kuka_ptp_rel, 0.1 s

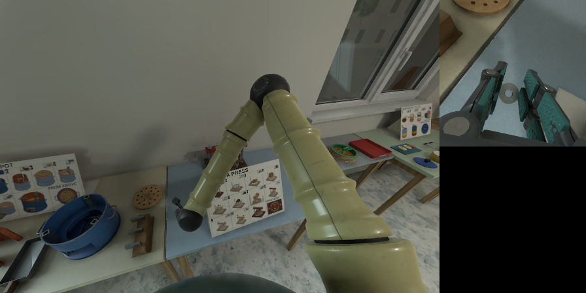R joints 113 3 43 132 31 60 132, 540 110 93, 57 26 -78, 40 -92 -1, 29. Torso joints 655. Base. Camera 137 -13 778, 79 -11 -60, -14 -99 0

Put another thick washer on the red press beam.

PTP_REL {A1 1.01, A2 -0.12, A3 0.50, A4 -1.73, A5 2.25, A6 -1.57, A7 -0.95}
GRIP(0.3)
